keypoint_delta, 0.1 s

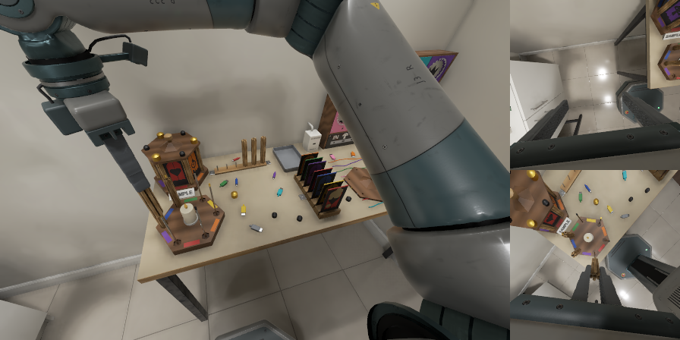R -222 246 243, 1 100 0, 72 0 -70, 19. L -624 233 158, 0 100 0, 96 0 28, 128. Base. Head -16 42. Camera 528, 0 67 74, 100 0 0

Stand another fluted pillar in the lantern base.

R501510500513500487486500513 L500500500500500500500500500 B500500500
